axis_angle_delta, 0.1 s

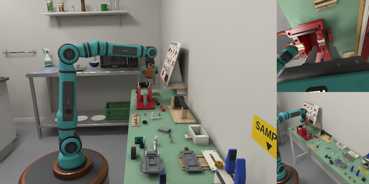R 570 324 134, 0 0 -100, 98 18 0, 41. Camera 761 -1204 490, -17 95 -26, 98 17 -3

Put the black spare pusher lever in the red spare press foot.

position: 2.3 -4.4 3.1; rotation: -0.49 0.60 0.64 0.1
